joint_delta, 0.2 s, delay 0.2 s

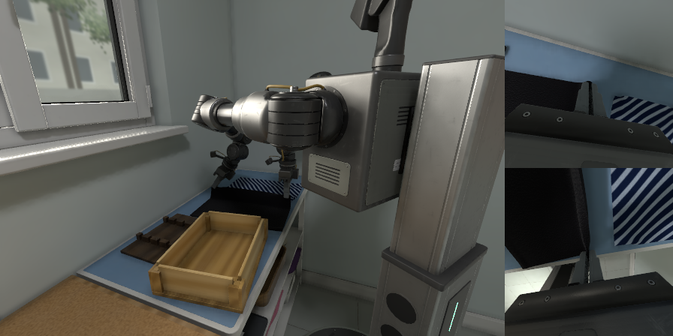R joints 105 -7 -123 108 -53 3 -18, 408 0 63, 0 0 -100, 64 -77 0, 4. L joints 92 9 -118 75 -74 -26 19, 670 214 66, 46 37 -81, 64 -77 1, 4. Torso joints 705. Base. Camera -296 565 456, 83 -48 -29, -50 -86 -2

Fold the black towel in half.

R542426575514486542603496 L596591435724486513616496 B500500500
